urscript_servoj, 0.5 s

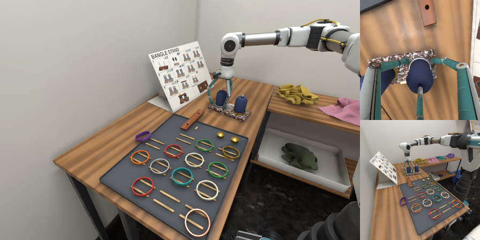R joints 96 75 -96 94 -91 83 -114, 512 -427 32, 0 0 -100, 68 -73 0, 73, tips 0 -42 199, 37 22 199, -38 22 199. Torso joints 249. Camera 270 389 485, 42 -71 -56, -85 -52 1
servoj([1.6758, 1.3165, -1.6671, 1.6409, -1.5912, 1.4528, -1.9914])
rq_move(149)
set_thumb([0.000, -0.042, 0.199])
set_index([0.037, 0.022, 0.199])
set_middle([-0.038, 0.022, 0.199])
set_torso([0.249])

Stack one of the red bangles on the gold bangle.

servoj([1.7482, 1.3233, -1.6094, 1.6524, -1.5642, 1.5796, -1.9888])
rq_move(148)
set_thumb([0.000, -0.043, 0.199])
set_index([0.038, 0.022, 0.199])
set_middle([-0.037, 0.022, 0.199])
